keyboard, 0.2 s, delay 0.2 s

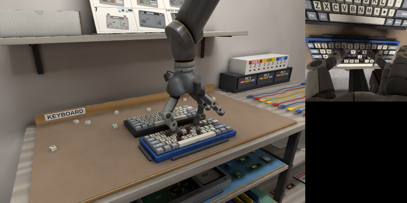R 102 286 569, 6 100 4, 88 -8 47, 66, tips 0 -44 172, 30 122 159, 0 45 177, -30 125 157. Base. Camera 352, -1 35 94, 100 2 0

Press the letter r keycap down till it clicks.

> r15 x15 thumb 0 13 -13 index 0 -1 1 middle 0 -10 -15
